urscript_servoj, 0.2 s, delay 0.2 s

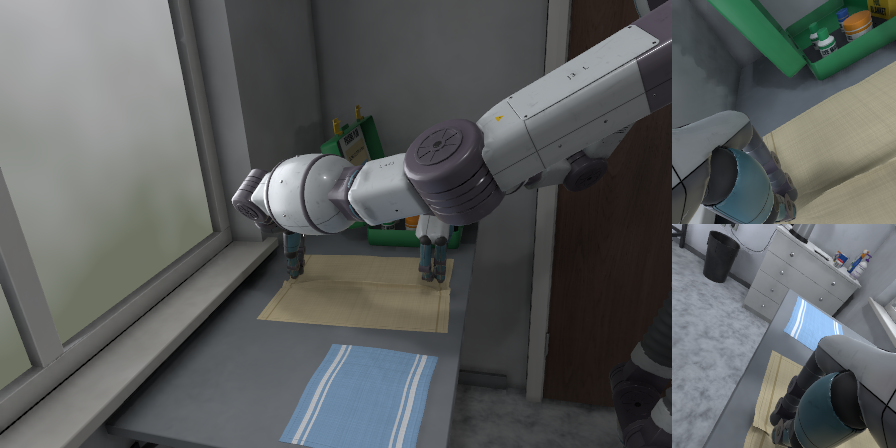R joints 28 25 -40 109 56 -76 -41, 491 21 49, 1 1 -100, 7 100 1, 0, tips 20 48 154, 29 61 154, 6 64 154. L joints 68 15 -63 45 90 -63 -67, 822 29 42, -1 1 -100, -15 99 1, 0, tips 20 -48 154, 29 -62 155, 5 -64 154. Torso joints 558. Base. Camera 355 994 560, 32 -87 -36, -95 -31 -9
servoj([0.4967, 0.4357, -0.6944, 1.8963, 0.9840, -1.3350, -0.7075]) # right
rq_move(255) # right
set_thumb([0.020, 0.048, 0.154]) # right
set_index([0.029, 0.061, 0.154]) # right
set_middle([0.006, 0.064, 0.154]) # right
servoj([1.1849, 0.2590, -1.0923, 0.7816, 1.5723, -1.0929, -1.1698]) # left
rq_move(255) # left
set_thumb([0.020, -0.048, 0.154]) # left
set_index([0.029, -0.062, 0.155]) # left
set_middle([0.005, -0.064, 0.154]) # left
set_torso([0.558])
set_base([0.000, 0.000, 0.0000])

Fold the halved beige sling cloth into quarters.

servoj([0.4948, 0.4343, -0.6962, 1.8935, 0.9826, -1.3335, -0.7081]) # right
set_thumb([0.021, 0.052, 0.153]) # right
set_index([0.030, 0.064, 0.154]) # right
servoj([1.1811, 0.2558, -1.0918, 0.7754, 1.5725, -1.0907, -1.1743]) # left
set_thumb([0.021, -0.052, 0.154]) # left
set_index([0.029, -0.064, 0.155]) # left
set_middle([0.005, -0.065, 0.154]) # left
